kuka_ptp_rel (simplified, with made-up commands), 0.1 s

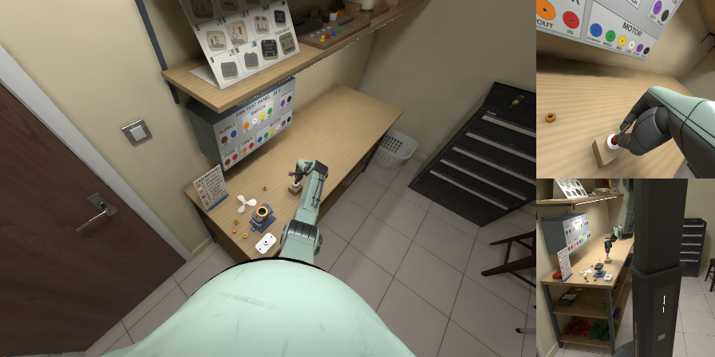R joints 14 35 50 22 -49 -23, 792 -90 120, 5 14 -99, 100 4 5, 0, tips 20 42 149, 22 68 150, 8 54 76, -13 51 67. Torso joints 805. Base. Head 5 52. Camera 105 6 978, 61 5 -79, 9 -100 0

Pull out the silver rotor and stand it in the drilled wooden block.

PTP_REL {A1 0.01, A2 0.05, A3 -0.16, A4 0.05, A5 0.10, A6 -0.07}
GRIP(4.8)
SET_thumb({thumb_x -0.1, thumb_y -3.6, thumb_z 0.0})
SET_index({index_x -0.5, index_y 4.1, index_z 0.0})
SET_middle({middle_x 0.0, middle_y 0.3, middle_z 1.1})
SET_ring({ring_x 0.0, ring_y -0.1, ring_z 1.2})
